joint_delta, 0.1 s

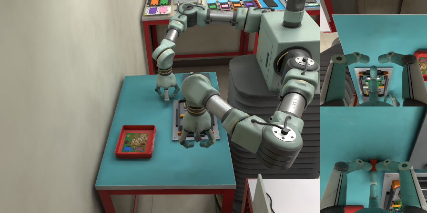R joints 96 15 -107 90 -110 89 76, 509 -32 4, -1 0 -100, -87 49 1, 11, tips 0 -14 132, 12 7 133, -12 7 132. L joints 95 70 -86 123 -124 119 44, 385 346 94, 0 0 -100, 86 51 0, 22, tips 0 20 132, 16 -10 133, -16 -10 133. Torso joints 254. Base. Camera 403 1055 825, 10 -78 -62, -99 -6 -9

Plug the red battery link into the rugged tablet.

R500500500500500500500489t500503499i495497497m505497497 L500500500500500500500501t500500499i501500500m500500500 B500500500
